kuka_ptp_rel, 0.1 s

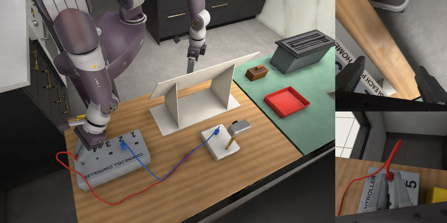R joints 45 17 39 122 -104 40 -3, 163 -487 127, -31 -57 -76, -88 48 1, 13. L joints -15 24 26 105 0 25 15, 403 94 125, 0 0 -100, 0 100 0, 94. Torso joints 733. Base. Camera 512 -635 720, -18 57 -80, 95 32 1

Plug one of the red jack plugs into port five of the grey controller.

R: PTP_REL {A1 -0.03, A2 0.53, A3 0.65, A4 -0.65, A5 -0.57, A6 0.13, A7 0.78}
R: GRIP(0.0)
